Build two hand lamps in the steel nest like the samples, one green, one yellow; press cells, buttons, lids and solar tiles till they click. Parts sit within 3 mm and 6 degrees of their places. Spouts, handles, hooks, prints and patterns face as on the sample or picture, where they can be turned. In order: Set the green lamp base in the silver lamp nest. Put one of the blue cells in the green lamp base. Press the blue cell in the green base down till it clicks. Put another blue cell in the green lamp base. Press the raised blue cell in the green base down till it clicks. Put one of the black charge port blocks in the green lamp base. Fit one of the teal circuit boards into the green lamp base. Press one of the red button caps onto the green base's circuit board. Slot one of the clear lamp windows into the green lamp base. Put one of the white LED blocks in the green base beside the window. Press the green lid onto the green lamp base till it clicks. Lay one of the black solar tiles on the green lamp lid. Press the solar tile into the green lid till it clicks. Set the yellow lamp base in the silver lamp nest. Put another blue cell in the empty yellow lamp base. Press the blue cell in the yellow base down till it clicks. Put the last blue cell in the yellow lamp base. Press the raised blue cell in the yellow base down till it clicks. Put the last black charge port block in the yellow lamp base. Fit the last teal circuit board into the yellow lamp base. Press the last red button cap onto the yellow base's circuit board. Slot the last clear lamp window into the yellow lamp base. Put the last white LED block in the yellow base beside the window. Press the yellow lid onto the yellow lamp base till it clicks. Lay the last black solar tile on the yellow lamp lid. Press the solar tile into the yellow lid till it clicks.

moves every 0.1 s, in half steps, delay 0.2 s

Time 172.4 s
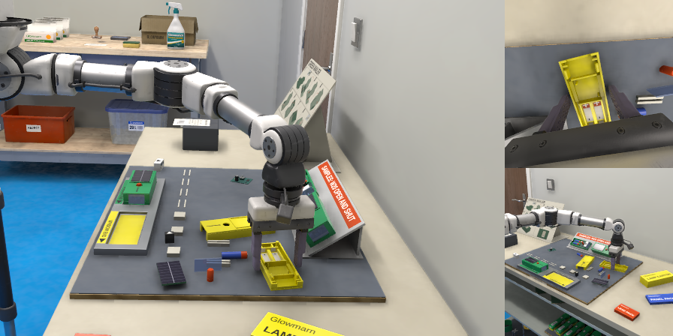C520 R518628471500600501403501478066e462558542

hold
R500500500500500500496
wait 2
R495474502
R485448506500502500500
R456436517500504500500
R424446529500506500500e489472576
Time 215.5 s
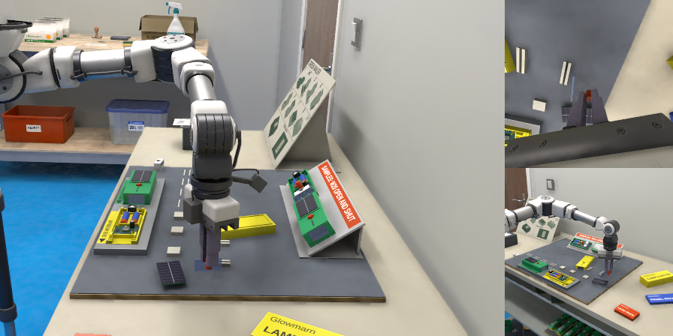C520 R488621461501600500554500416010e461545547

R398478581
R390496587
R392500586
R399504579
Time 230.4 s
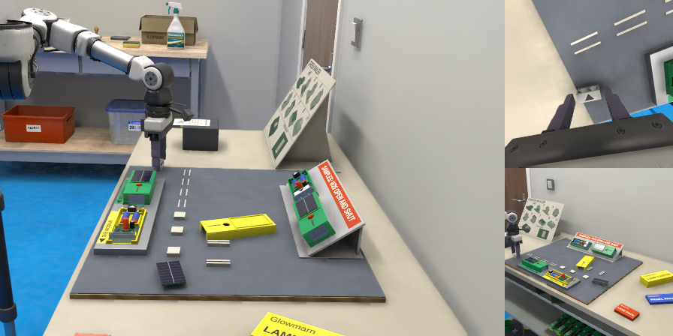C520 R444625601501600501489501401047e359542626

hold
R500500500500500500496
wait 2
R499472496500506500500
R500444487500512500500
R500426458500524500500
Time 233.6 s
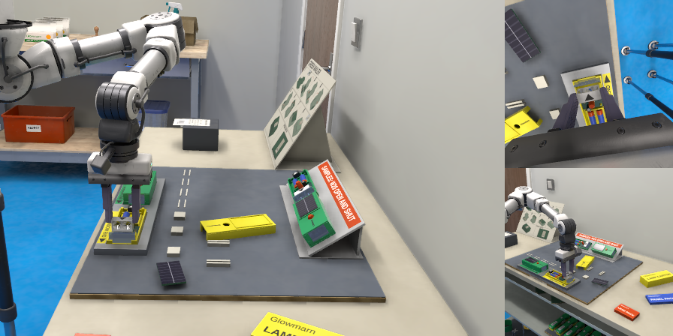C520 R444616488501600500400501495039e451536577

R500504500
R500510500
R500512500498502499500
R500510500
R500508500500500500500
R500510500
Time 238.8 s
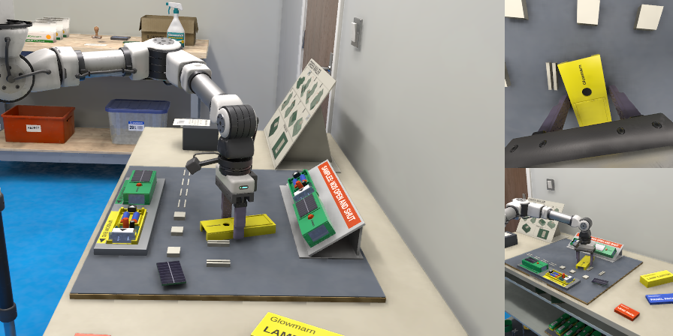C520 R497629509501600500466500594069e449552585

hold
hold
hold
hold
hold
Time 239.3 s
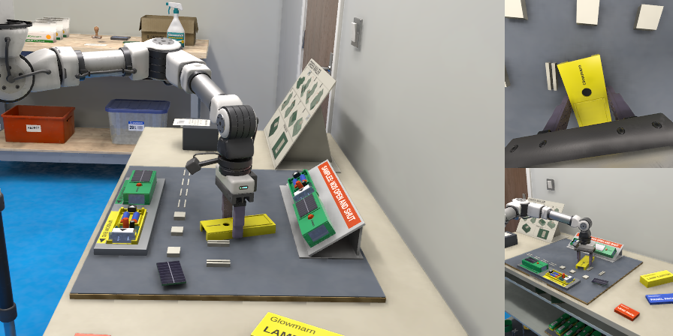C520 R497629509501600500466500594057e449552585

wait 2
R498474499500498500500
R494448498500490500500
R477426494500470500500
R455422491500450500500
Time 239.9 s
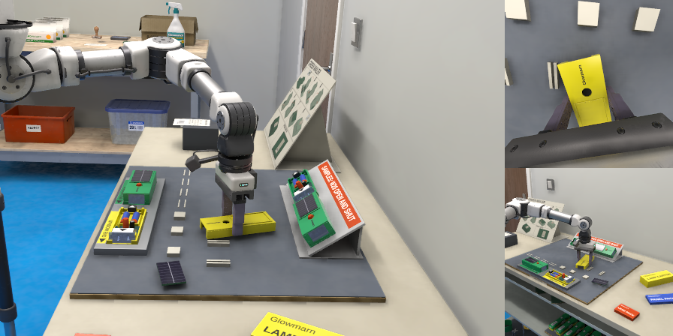C520 R497625509501600500464500593057e449551585

R426438487500436500500
R407462483500432500500
R395484481499430502500
R391494479499430502500
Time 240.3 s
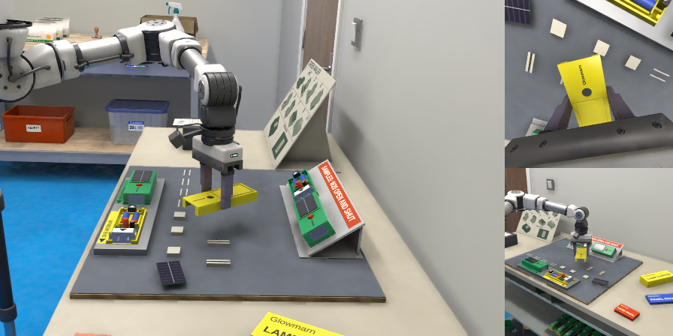C520 R488612507501600500438501578057e445542588

R389500479499430502500
R391502479499430502500
R399504480499434502500e498482495
R411508482500442500500e503490491
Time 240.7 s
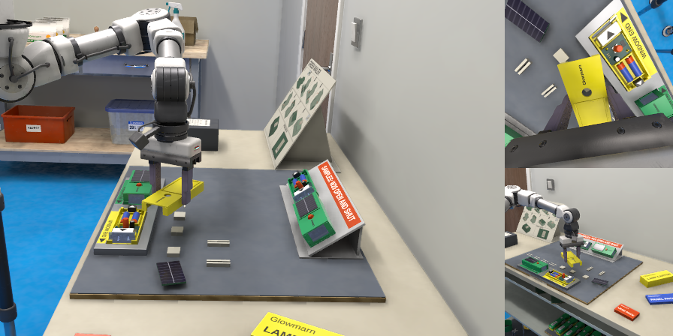C520 R463610502501600499406501533057e442535590

R431518487500460500500
R450526491499476502500
R472528495499488502500
R490526499
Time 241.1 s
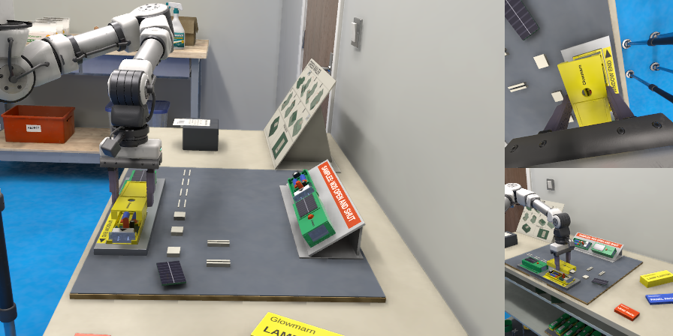C520 R446613499502600499400502498057e442533589

R500516500
hold
hold
hold
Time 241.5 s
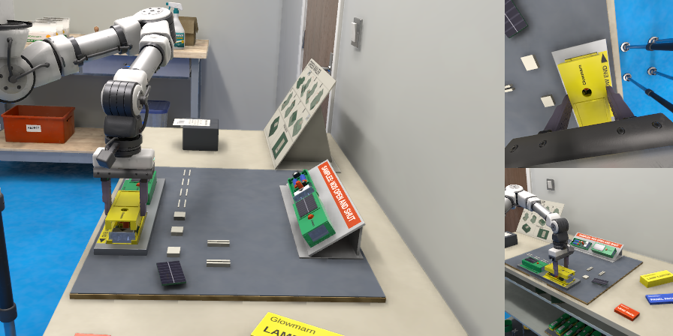C520 R444617499501600499400501495057e444535588

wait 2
R501504498
R501508496
R501512498
R500510500
R500510500
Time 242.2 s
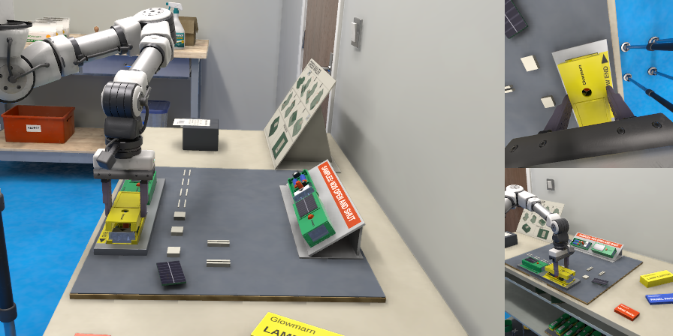C520 R444618499501600499400501495057e444535587

R500510500
R499510502
R499508502
R500508500
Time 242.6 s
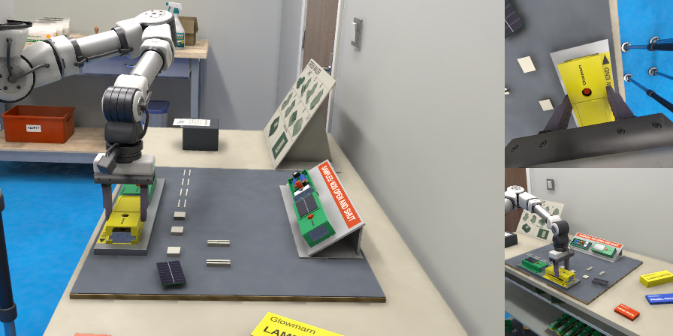C520 R444620499501600499400501495057e445536587

R500510500
hold
R500502500
hold
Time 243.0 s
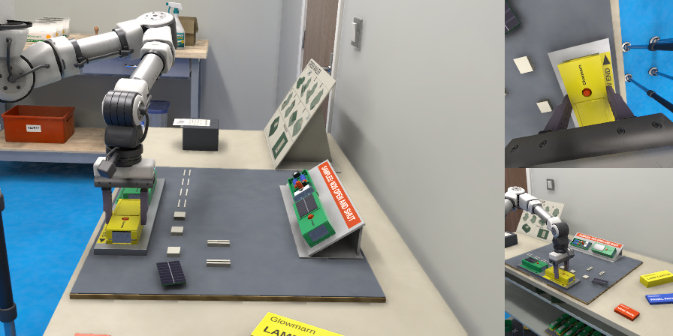C520 R444622499501600499400501495057e445537587

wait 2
R500510500
R500518500
R500524500
R500530500
R500530500
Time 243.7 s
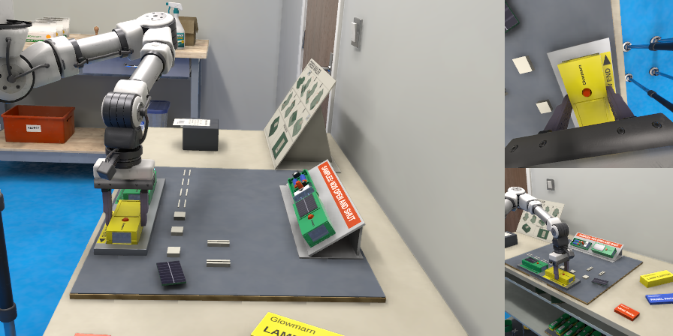C520 R444623499501600499400501495057e446538586

hold
hold
R500514500
R500504500500500500510
R500502500
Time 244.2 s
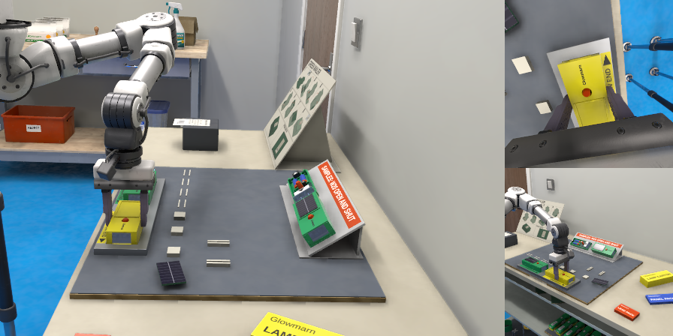C520 R444623499501600499400501495057e446538586

hold
hold
hold
hold
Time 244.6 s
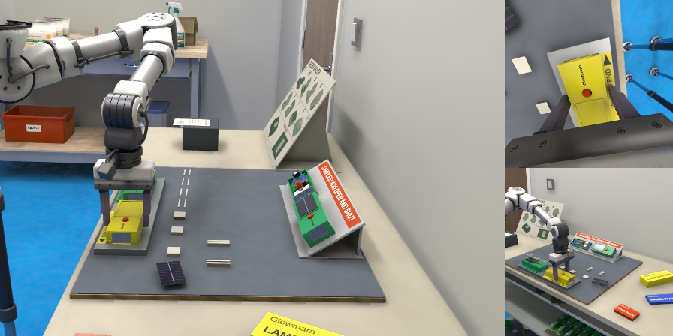C520 R444623499501600499400501495067e445538586

R503474497
R508452488
R528452461500494500500
R548472434500490500486
R560488417500486500500
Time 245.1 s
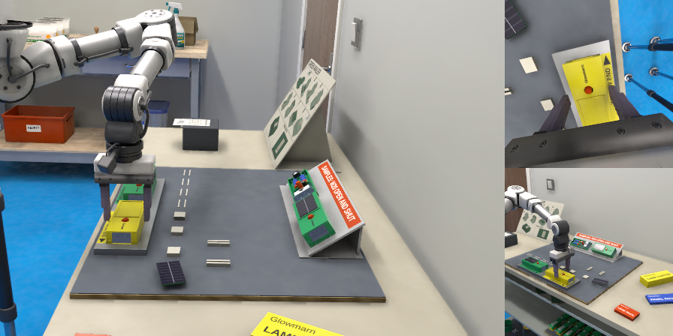C520 R445618498501600499400501495067e445535586

R562496413500484500500
R562498413500484500500
R563502414500484500500
R560510417500484500500
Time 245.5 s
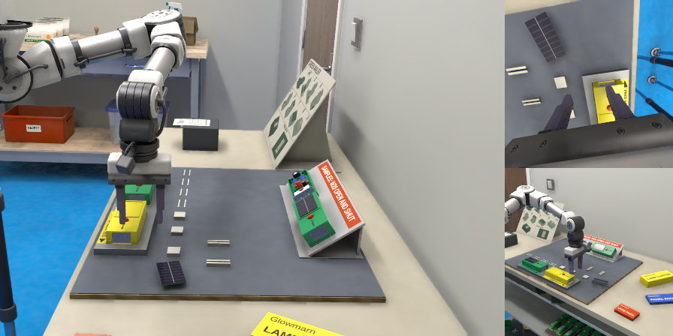C520 R455614482501600500401501486053e453535572

R553520425500486500500
R540532444499490497500
R527540465499494497500
R514540484
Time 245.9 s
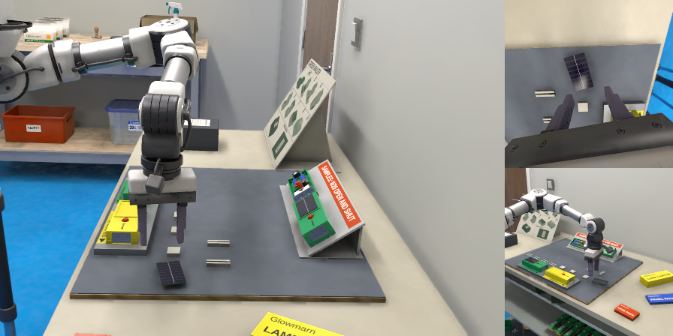C520 R467616465500600500403500475053e459539554

R504530495
R500518500
hold
hold
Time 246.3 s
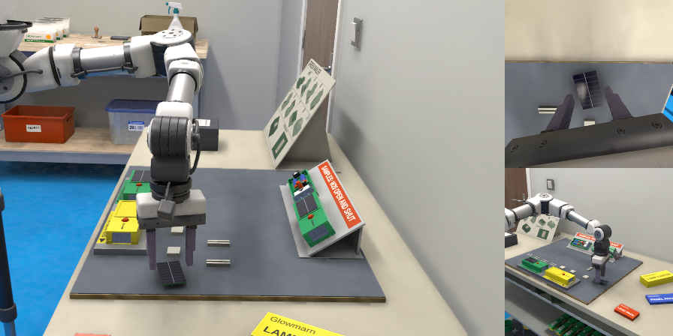C520 R471624460501600500404501472053e461543549

hold
R499504502
R499510502
R500514500
R500512500
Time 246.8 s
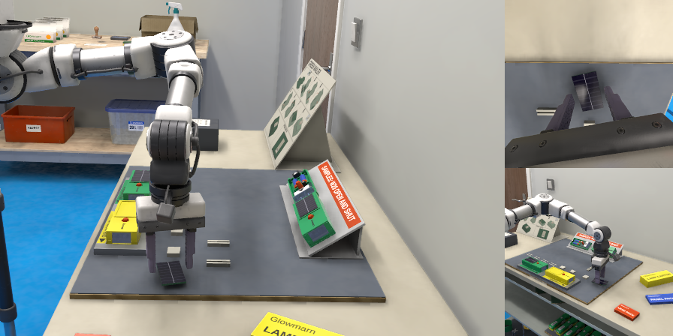C520 R471625461501600500404501472053e461544549

R500508500
hold
hold
R500500500500500500484
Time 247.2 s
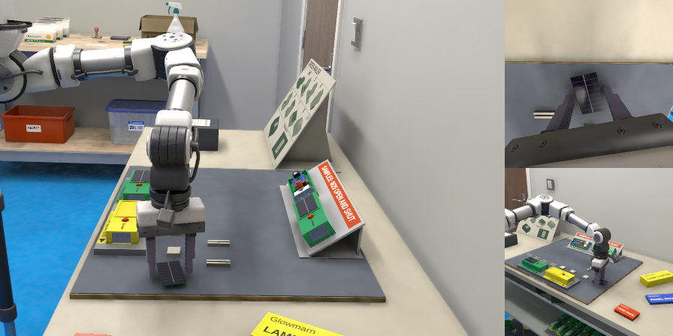C520 R471627461501600500404501472053e461545549

hold
hold
hold
hold
hold
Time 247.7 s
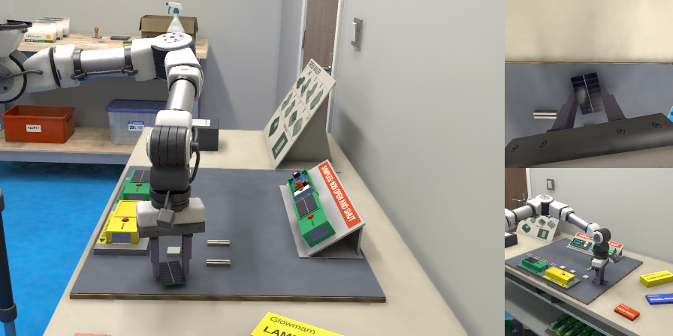C520 R471627461501600500404501472041e461545549

R499472502500502500500
R495442509500504500500
R480420533500508500500
R464420562500512500500
R447442592500514500500
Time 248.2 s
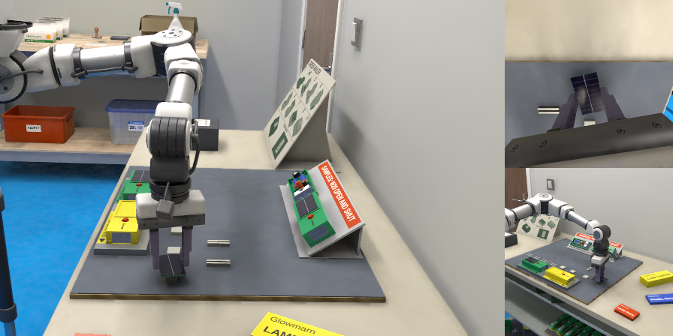C520 R470622461501600500404501473041e460542550

R436472611501514503500
R431492620501516503500
R429500620501516503500
R434504611502514501500
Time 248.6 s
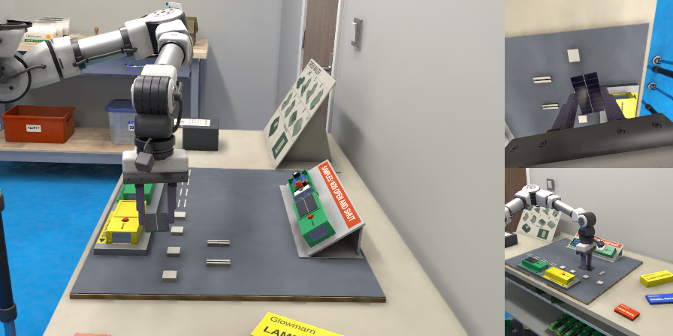C520 R461609478502600499402501482041e453533568

R441508598502512501500
R454518579502508501500
R465526560499506502500
R480530533
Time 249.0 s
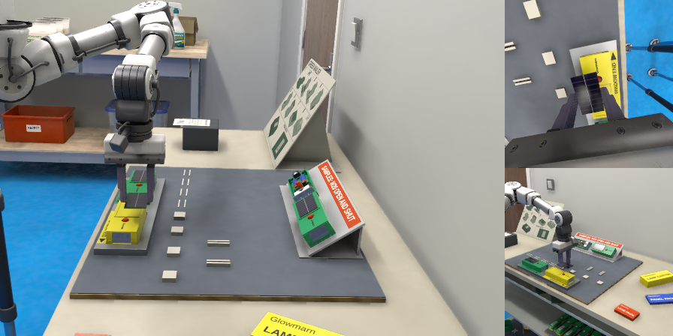C520 R448610501502600499400502493041e441531590

R494528513
R500518500
R501508498
hold
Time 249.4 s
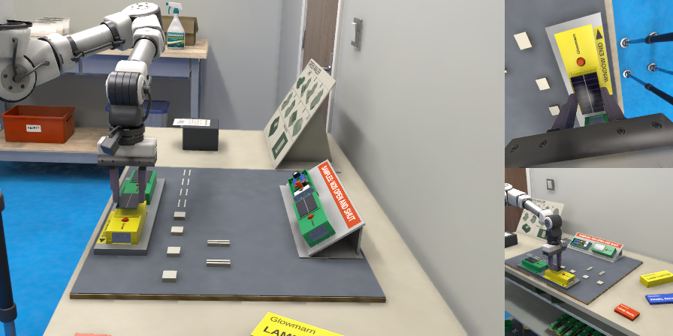C520 R443615509501600499400501495041e435533598

hold
hold
R500504500
R500508500
R500512500
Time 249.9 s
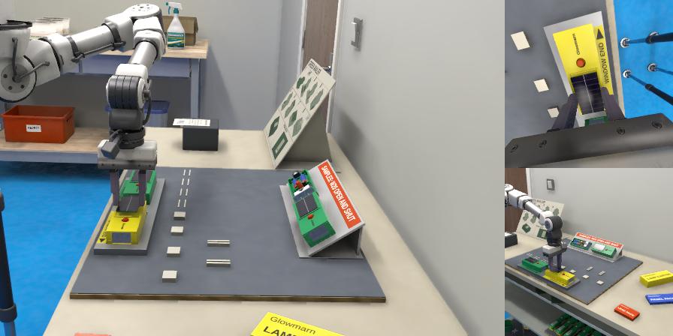C520 R443616509501600499400501495041e436534597

R500510500
R500506500
hold
hold
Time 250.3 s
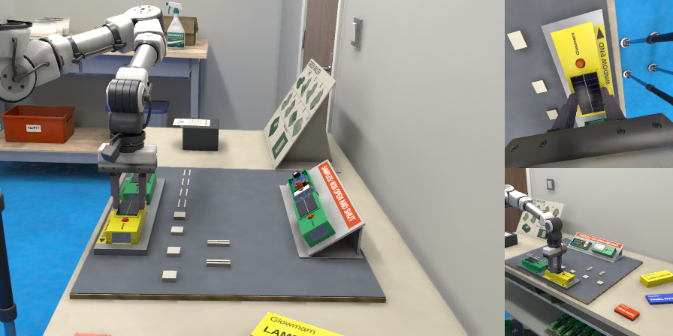C520 R443618509501600499400501495041e436535597

R520486503
R542472506
R578474512503498499500
R604486517504498499500
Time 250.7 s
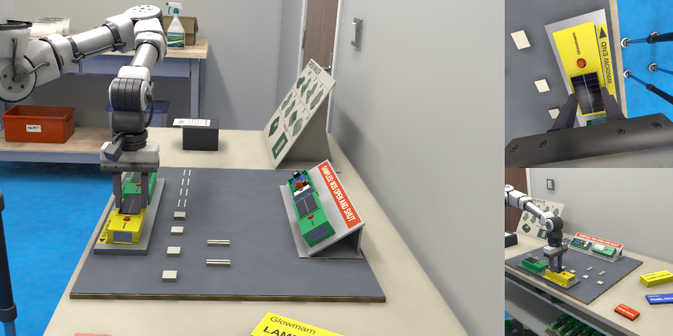C520 R446616509501600499400501495041e436534597

R622496521
R626504522502500501500
R616518521503500499500
R598534517
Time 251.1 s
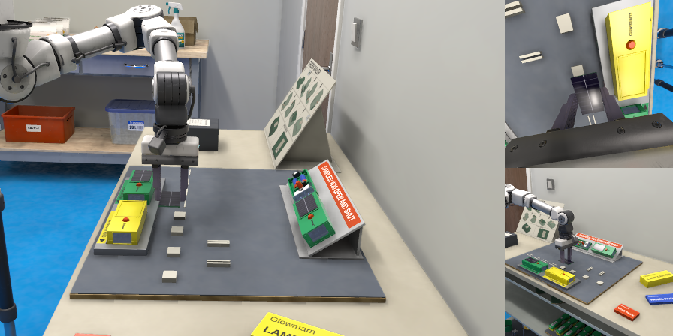C520 R467614513500600501400500494041e437534596

R566550510503500499500
R536556506503500499500
R514548503
R504534501
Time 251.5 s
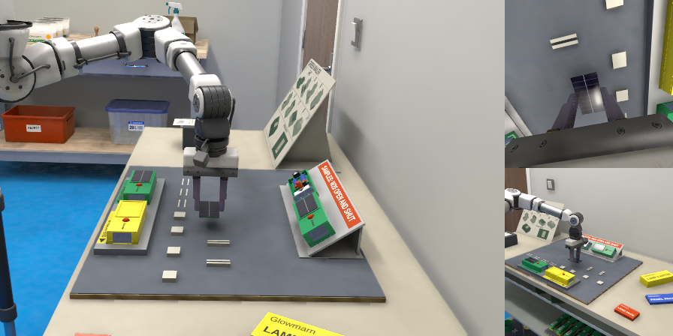C520 R485622516500600503400500494041e442540592

R500518500
hold
hold
hold
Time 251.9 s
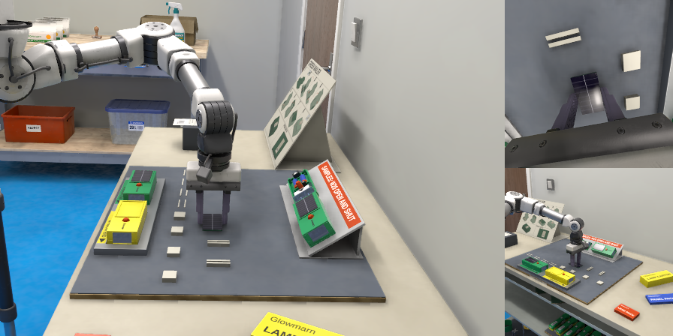C520 R486628516501600504400501494041e443544591

R500502500
R500506500
R500510500
R500512500
R500510500
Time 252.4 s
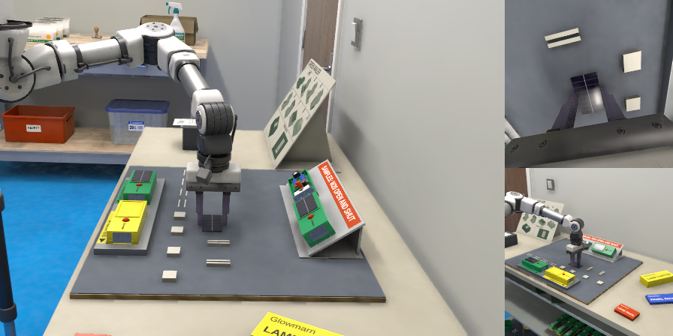C520 R486629516501600504400501494041e444544591

hold
hold
R500500500500500500500
hold
hold
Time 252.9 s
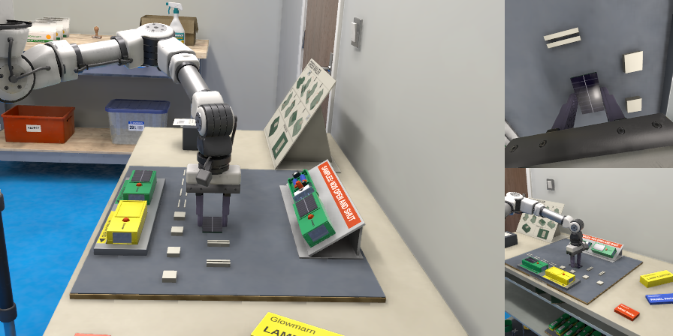C520 R486629516501600504400501494041e444545591

hold
R500502500500500500510
R500502500500500500509
hold
R500500500
hold
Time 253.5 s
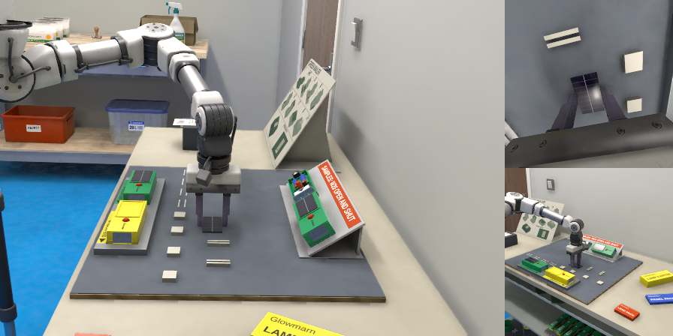C520 R486630516501600504400501494049e444544591

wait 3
R501486498498500499500
R499474497496500501500
R499474497496502501500
R499486497496502501503
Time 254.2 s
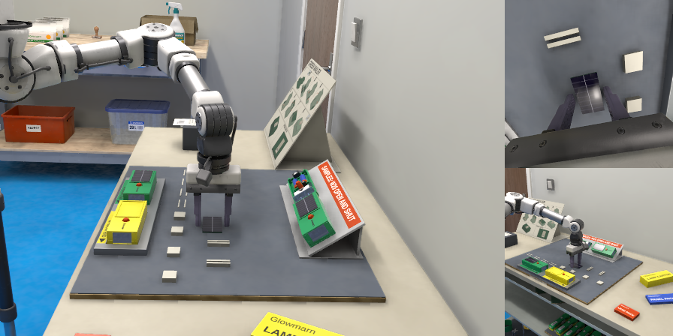C520 R486629516501600503400501494050e443544591

R501502498
R500512500
R500510500
hold
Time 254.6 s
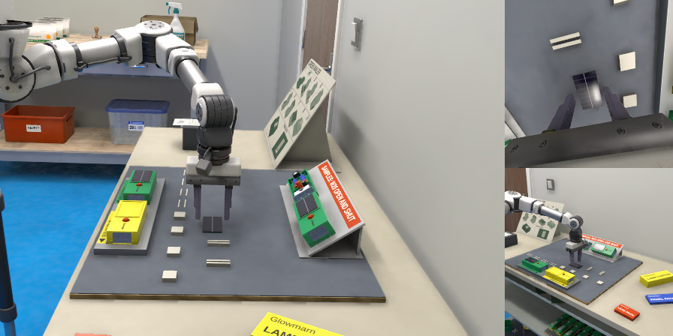C520 R486626516501600500400501495053e442543593

hold
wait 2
R500506500
R500510500500498500500
R500512500
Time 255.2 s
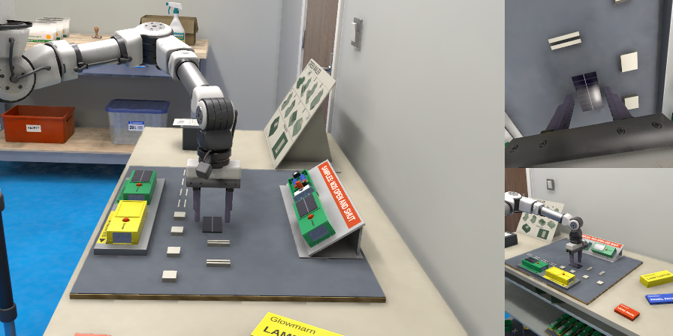C520 R486627516501600500400501495053e442544593

R502512501
hold
R500504500
hold
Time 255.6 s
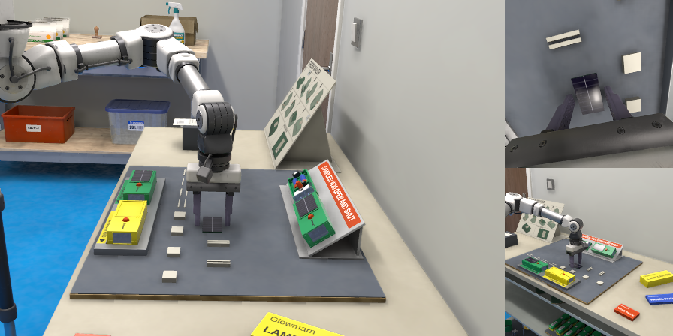C520 R486629516500600500400500494053e443545592

R500500500500500500484
hold
hold
hold
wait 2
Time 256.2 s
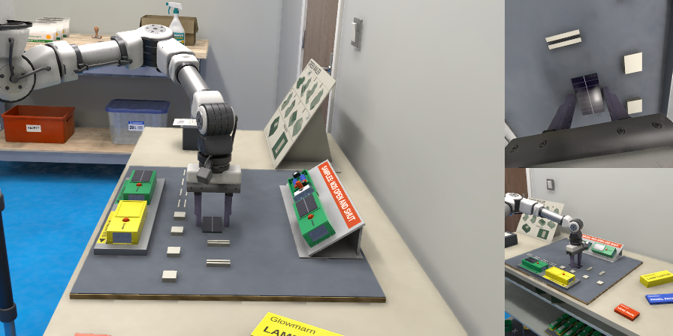C520 R486629516501600500400501494042e443545592

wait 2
R498474499
R492444497
R476422496
R456418493
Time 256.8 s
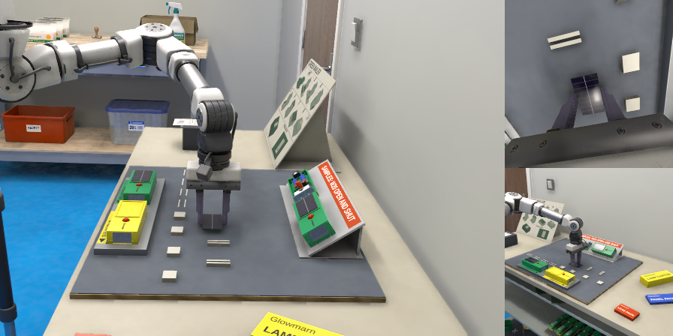C520 R486626516501600500400501494041e442544593

R430432489
R408456483
R396480483
R394494483
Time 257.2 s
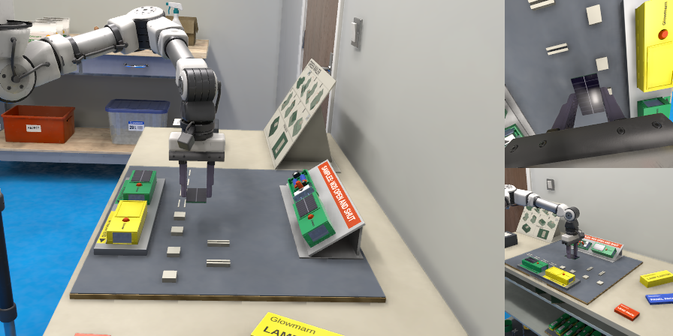C520 R475611514501600500400501494041e438535595

R396504483
R404508484500502500500
R422518488
R444526491
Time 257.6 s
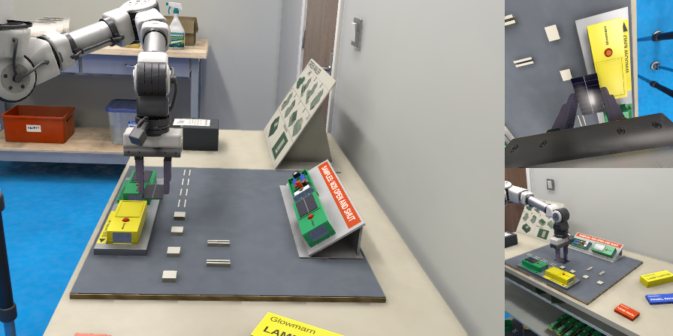C520 R453610510501600500400501494041e434530597

R470530494
R488526498
R498516499
R500506500
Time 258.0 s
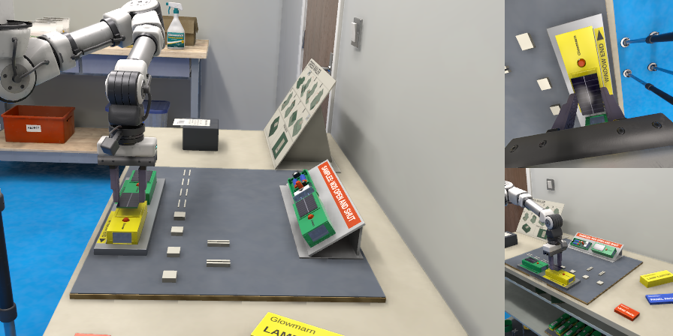C520 R443615509501600500400501495041e435530596

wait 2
R502502501
R504508499
R504510499498500499500
R503510499
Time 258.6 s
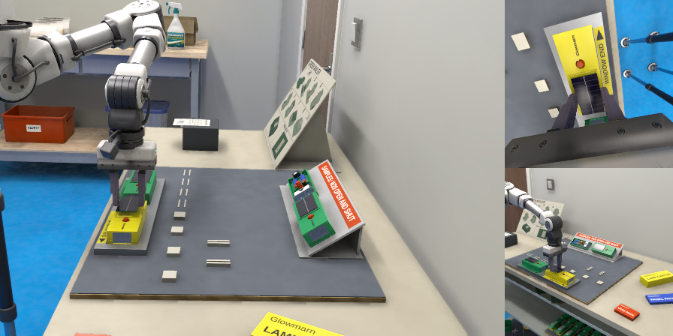C520 R443616509501600500400501495041e436531596

R500508500
hold
hold
R500502500500500500510
